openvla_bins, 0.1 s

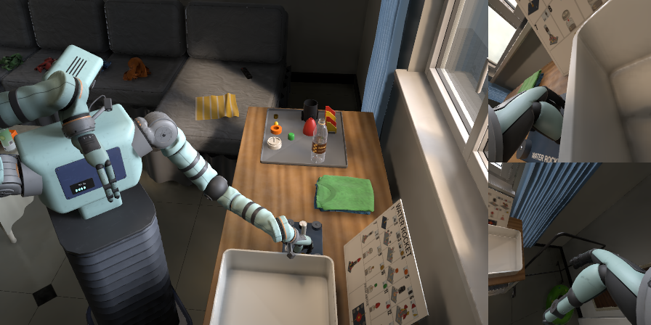R -296 42 902, 2 77 64, 53 53 -66, 81, tips 13 -10 103, 18 89 104, 3 90 105. L 209 332 1501, 1 78 63, -89 30 -35, 19, tips 12 -18 104, 12 -62 105, 6 -37 57. Base. Camera 1242, -2 -77 -63

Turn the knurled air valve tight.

128 128 128 128 128 128 255 128 128 128 128 128 128 128 128 128 128 128 128 128 109 113 60 128 128 128 128 128 128 128 128 129 128 128 128
